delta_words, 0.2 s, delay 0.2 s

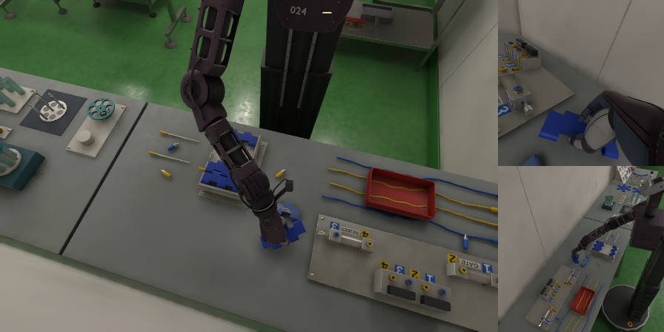R 92 762 158, 42 91 3, 8 0 -100, 11, tips 13 21 104, 13 53 105, 6 38 53, -8 36 47, -18 35 43. Base. Camera 808, -2 90 44, 100 2 0

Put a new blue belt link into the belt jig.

R right 12 away 40 ccw 18 close 11t504527490i505473487m500500500r500499501l501499501 B500500500
